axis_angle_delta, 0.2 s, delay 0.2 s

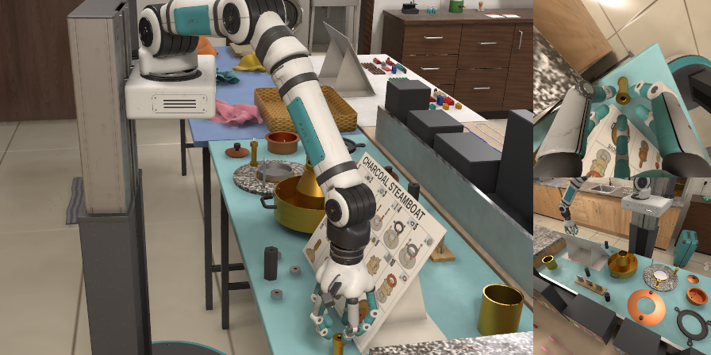R 397 -552 103, 0 0 -100, -15 99 0, 42, tips 0 -28 147, 27 -9 147, 17 23 146, -17 23 147, -28 -9 147. Base. Camera 175 -1579 847, 7 92 -39, 100 -7 2

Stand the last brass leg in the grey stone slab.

position: -0.1 0.1 -1.9; rotation: 0.12 0.11 -0.99 0.5; gripper: 3.0; thumb: 0.0 0.8 0.0; index: -0.7 0.2 0.0; middle: -0.4 -0.4 0.0; ring: 0.4 -0.6 0.0; little: 0.7 0.3 0.0
base: 0.0 0.0 0.0
